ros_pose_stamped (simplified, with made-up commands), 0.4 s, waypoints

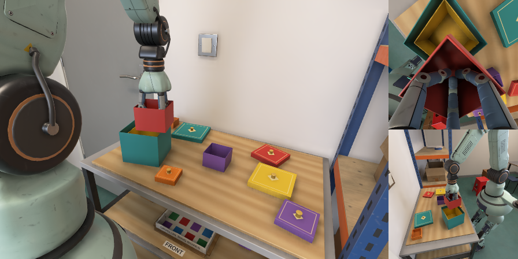R 362 7 168, -1 -1 -100, 37 -93 1, 7, tips 0 -13 147, 9 7 146, -9 5 145. Base. Camera -174 -293 417, 86 28 -43, 32 -95 3
pose: {position: {x: 0.3619, y: 0.0072, z: 0.1683}, orientation: {x: 0.982, y: 0.188, z: -0.006, w: 0.005}}
gripper: {position: 0.0072}
thumb: {thumb_x: 0.0000, thumb_y: -0.0131, thumb_z: 0.1466}
index: {index_x: 0.0095, index_y: 0.0071, index_z: 0.1458}
middle: {middle_x: -0.0087, middle_y: 0.0045, middle_z: 0.1454}
base: {forward: 0.0000, left: 0.0000, turn_left: 0.000}

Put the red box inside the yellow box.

pose: {position: {x: 0.3777, y: 0.0488, z: 0.1683}, orientation: {x: 0.983, y: 0.185, z: -0.004, w: 0.001}}
gripper: {position: 0.0642}
thumb: {thumb_x: 0.0000, thumb_y: -0.0341, thumb_z: 0.1496}
index: {index_x: 0.0358, index_y: 0.0173, index_z: 0.1496}
middle: {middle_x: -0.0369, middle_y: 0.0257, middle_z: 0.1493}
